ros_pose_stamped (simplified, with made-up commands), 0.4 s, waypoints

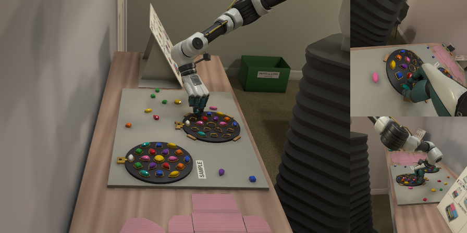R 285 -427 837, 0 0 -100, 25 97 0, 5, tips 15 32 126, 16 59 127, 6 44 68, -10 41 60, -22 40 55. Base. Camera 1304 328 1510, -67 -57 -49, -67 74 6
pose: {position: {x: 0.2853, y: -0.4273, z: 0.8368}, orientation: {x: 0.127, y: 0.992, z: 0.001, w: 0.000}}
gripper: {position: 0.0047}
thumb: {thumb_x: 0.0147, thumb_y: 0.0315, thumb_z: 0.1256}
index: {index_x: 0.0156, index_y: 0.0588, index_z: 0.1273}
middle: {middle_x: 0.0064, middle_y: 0.0437, middle_z: 0.0675}
ring: {ring_x: -0.0095, ring_y: 0.0413, ring_z: 0.0604}
little: {little_x: -0.0217, little_y: 0.0403, little_z: 0.0550}
base: {forward: 0.0000, left: 0.0000, turn_left: 0.000}

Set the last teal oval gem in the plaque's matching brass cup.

pose: {position: {x: 0.2850, y: -0.4285, z: 0.8359}, orientation: {x: 0.127, y: 0.992, z: 0.001, w: 0.000}}
gripper: {position: 0.0146}
thumb: {thumb_x: 0.0147, thumb_y: 0.0278, thumb_z: 0.1249}
index: {index_x: 0.0146, index_y: 0.0690, index_z: 0.1239}
middle: {middle_x: 0.0064, middle_y: 0.0437, middle_z: 0.0715}
ring: {ring_x: -0.0095, ring_y: 0.0393, ring_z: 0.0635}
little: {little_x: -0.0217, little_y: 0.0403, little_z: 0.0570}
